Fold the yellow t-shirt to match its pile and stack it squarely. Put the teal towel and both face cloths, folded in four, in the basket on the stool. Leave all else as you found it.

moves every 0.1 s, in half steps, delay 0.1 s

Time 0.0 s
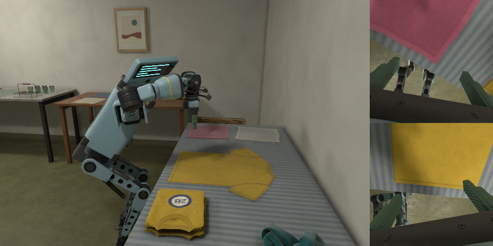C517 R508599572500600501517501401110e438558541 L514611681499600500517500402110e478568748

hold
R500494500 L500494500
R499482499e500490497 L500482500e504500498
R497466500e500474497 L499464499e503494497
R500454500e499462499 L499454499e500482494
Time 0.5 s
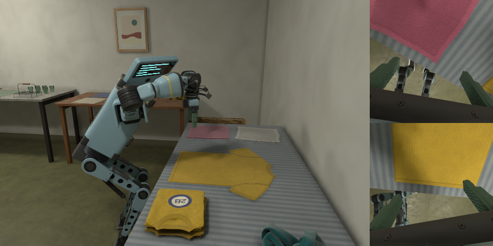C517 R507595572500600501517501401110e438555541 L514607681499600500517500402110e478567748

R500450500e500458503 L500450500501500499500e498476493
R500454500e499460501 L500454500e497474494
R500458500e497460500 L500458500500500500500e497472494
R500460500e497458500 L500460500e496468496
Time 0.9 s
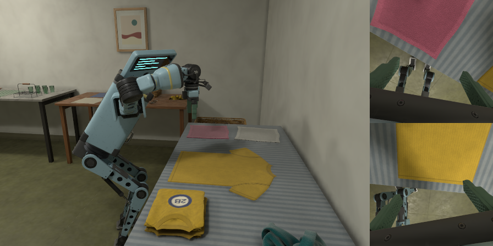C517 R507584572500600501517501401110e438546542 L514596681500600500517500402110e477561746

R501458501e499458501 L501458501e496466496
R501460501e499460501 L501460501e496468496
R500464500e499462501 L500466500e498472496
R501472499e499466499 L500474500e498478496
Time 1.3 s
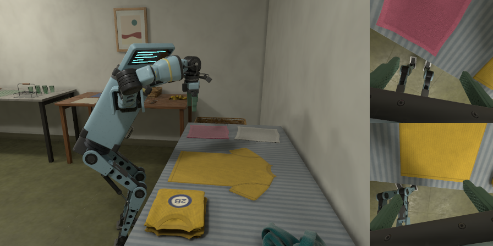C517 R507576572500600500517500401110e438537542 L514587681500600500517500402110e477554745

R503488500e501480496 Le501490499
hold
hold
L500500500
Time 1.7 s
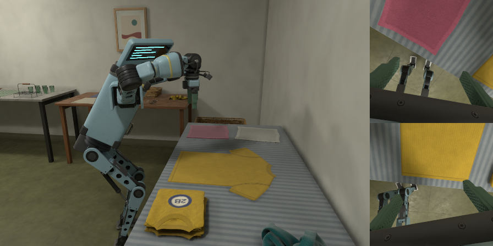C517 R508574572500600500517500401110e438534542 L514586681499600500517500402110e477553745

L500498500500500500500
hold
B500499499
B500496498
B500492496
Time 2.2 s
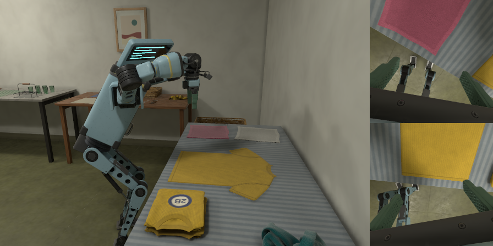C517 R507574571500600500517500401110e438534541 L514586680499600500517500401110e477553744

B499488493
B499484491
B499481490
B499478488
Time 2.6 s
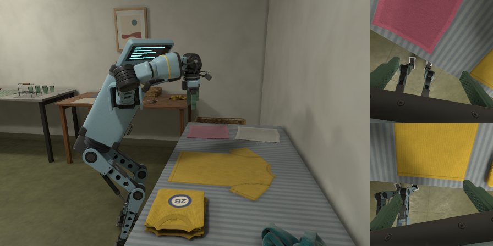C517 R506574563500600500514500401110e435534533 L515586672499600500515500401110e480553735

B498475486
B498473485
B498471484
B498468482
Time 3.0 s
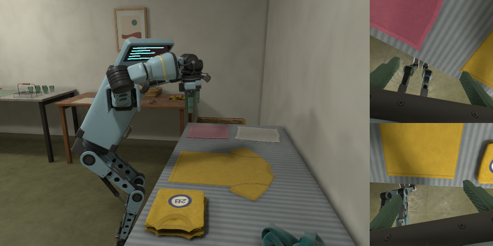C517 R502574547500600500510500401110e430534520 L516586655499600500511500401110e484553720

B498466481
B498464481
B498463480
B497463479
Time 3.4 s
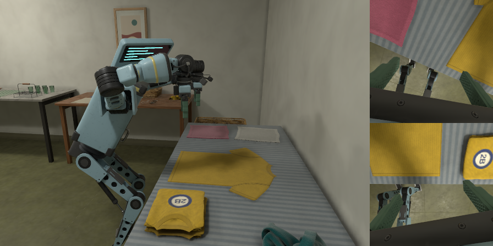C517 R497574525500600500504500400110e423534502 L516586633499600500505500400110e488553698

B497462478
B497461479
B498462479
B498463479
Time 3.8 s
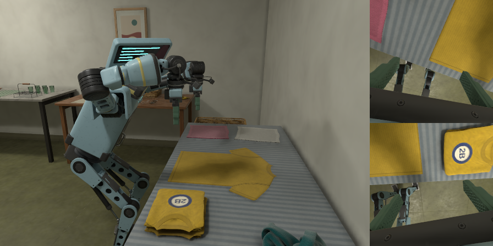C517 R487574499500600501497501400110e413534483 L515586605499600500498500400110e491553675

B498463479
B497464480
B497466481
B498467482
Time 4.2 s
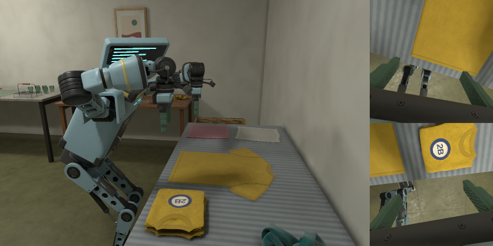C517 R479574480500600501492501400110e403534466 L512586584499600500492500400110e493553653

B499469483
B499472485
B498475486
B498478488
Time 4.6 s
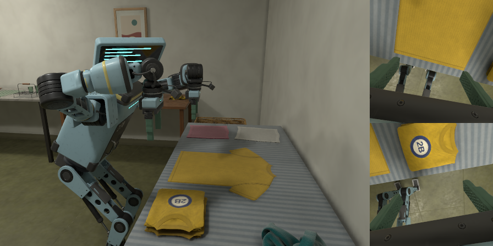C517 R471574462500600501487501401110e394534453 L509586565499600501487500401110e493553635

B499481489
B499484491
B499487493
B500491495
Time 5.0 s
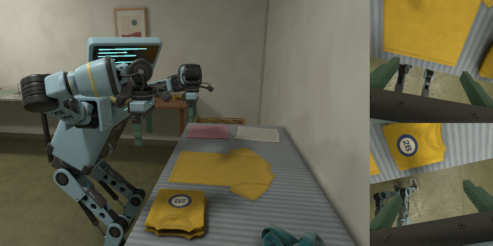C517 R465574452500600501484501401110e389534446 L507586553499600500484500401110e493553625

B500495497
hold
hold
hold
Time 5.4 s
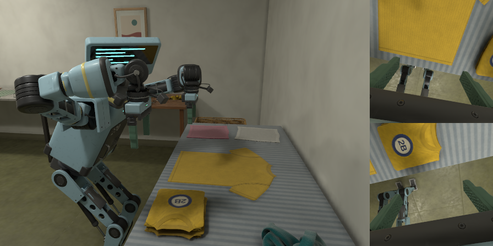C517 R464574450500600501483501401110e388534445 L506586550499600500483500401110e493553624

hold
hold
B501500500
B510500500
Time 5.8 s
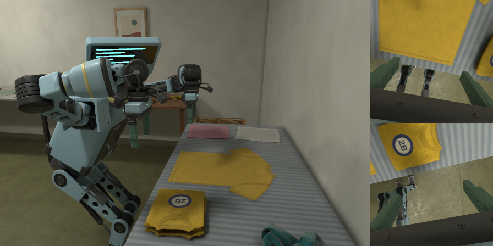C517 R464574450500600500483500401110e388534445 L506586551499600500483500401110e493553624

B524500501
B539500501
B550499501
B556499501
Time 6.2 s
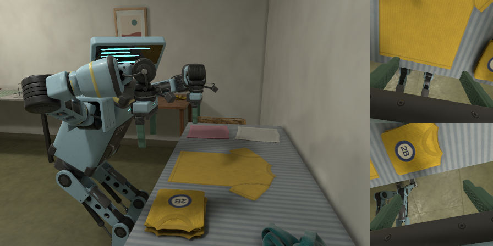C517 R475574448501600500483500401110e403534442 L518586549500600500484500401110e508553621

B556499501
B550500501
B539500501
B524500500
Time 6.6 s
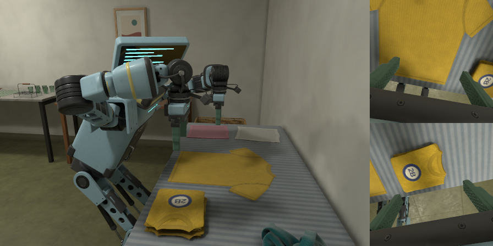C517 R500574444500600501483501401110e426534439 L542587545499600500484500401110e529553618

hold
hold
hold
hold
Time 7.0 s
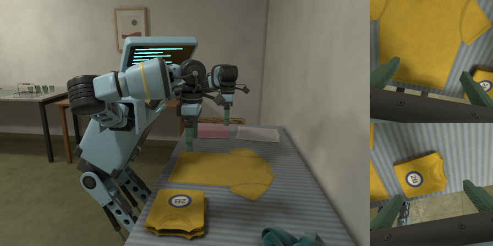C517 R502574444500600500483500401110e427534438 L544586545500600500484500401110e531553617

hold
hold
hold
hold
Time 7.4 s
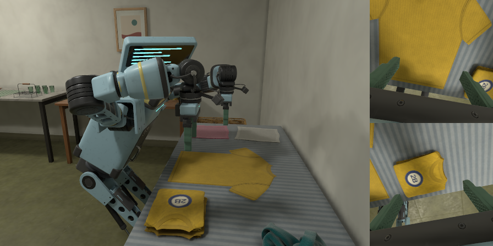C517 R503574444500600500483500401110e427534438 L545586545499600500484500401110e531553618

hold
R500502497501502499500
R498504496503502497500
R497506492507504496500
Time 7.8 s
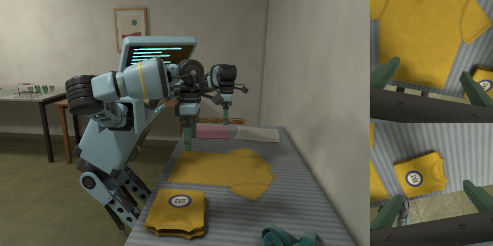C517 R503574443501600501482501402110e427536438 L545586545499600500484500401110e531553617

R497510489508506494500e487522491
R498512487511508491500e484524491
R501516487514508491500e484534488
R501518487515508490500e485546483
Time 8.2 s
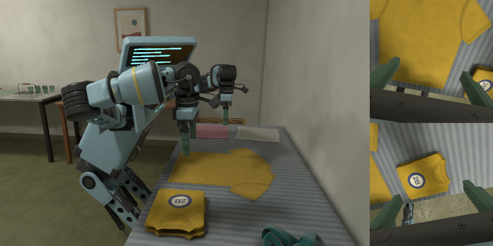C517 R502576441507599508478509403110e424542435 L545586545499600500484500401110e531553617

R505522489519510488500e485550483
R510526493521510487500e490552485
R514530497521508487500e495560485
R521530501524506486500
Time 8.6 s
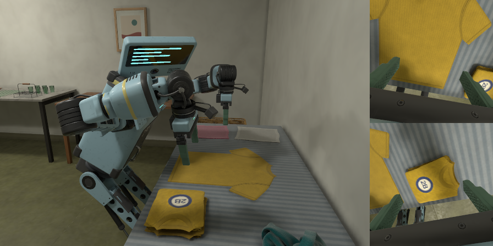C517 R504582439517596522473526407110e421554432 L545586545499600500484500401110e531553617

R530532509526504486500
R537532519526502486500e521574487
R546528530526500486500
R556524539525498485500e541568494
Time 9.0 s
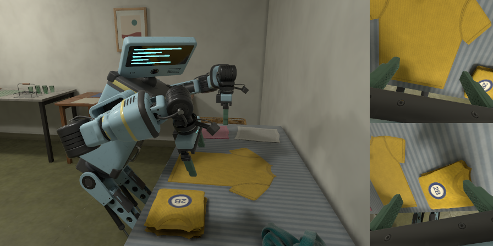C517 R511588442527588540475546415110e426569429 L545586545500600500484500401110e531553618

R562520548524496486500e551564498
R568514559522492488500e561556502
R572516567520490494500e572552508
R573526571514490500500e584542513
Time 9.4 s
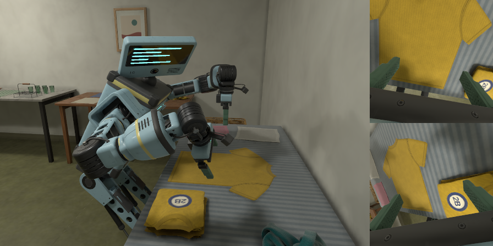C517 R525592454532577556483562424110e439582430 L545586545499600500484500401110e531553617

R576544571504490507500e591536520
R569562567493492516500e590526524
R560570562485494522500e589516528
R553568558479494522500e585508533
